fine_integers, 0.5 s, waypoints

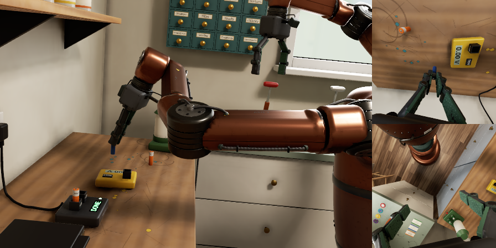R 510 13 342, 0 0 -100, 0 100 0, 138. L 760 425 111, 34 19 -92, -50 86 0, 13. Camera -209 1097 444, 69 -69 -22, -69 -72 9
51023,1303,34232,-27,-31390,-57,13799,76025,42540,11087,-7166,26587,1411,1253

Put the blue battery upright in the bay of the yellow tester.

51001,1328,34238,-21,-31408,-41,13800,65217,45410,12249,-7200,26687,1379,0
